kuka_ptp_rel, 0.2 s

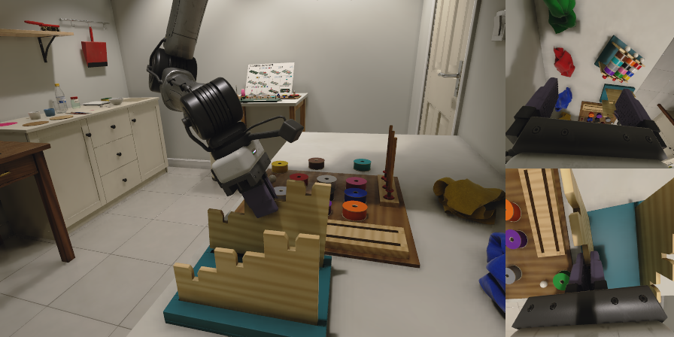R joints -14 32 -35 119 38 -72 127, 228 -128 126, -2 44 -90, 100 5 0, 8. L joints 56 15 -41 79 45 -115 39, 607 135 402, 0 0 -100, 0 -100 0, 94. Torso joints 586. Base. Camera 654 6 356, -88 -31 -35, -32 95 -6

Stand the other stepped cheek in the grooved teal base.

R: PTP_REL {A1 -0.01, A2 -0.39, A3 -0.20, A4 -0.59, A5 -0.19, A6 0.44, A7 -0.26}
R: GRIP(0.0)
